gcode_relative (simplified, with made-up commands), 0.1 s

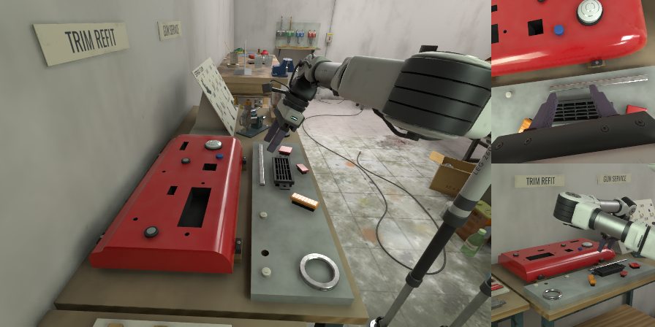R 726 -168 966, 43 6 -90, 14 -99 0, 57. Base. Camera 752 481 1275, 6 -86 -51, -100 -8 3

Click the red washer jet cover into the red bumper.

G91 G1 X-23.1 Y-3.7 Z-2.3 A-0.2 B0.3 C3.2 S57.4
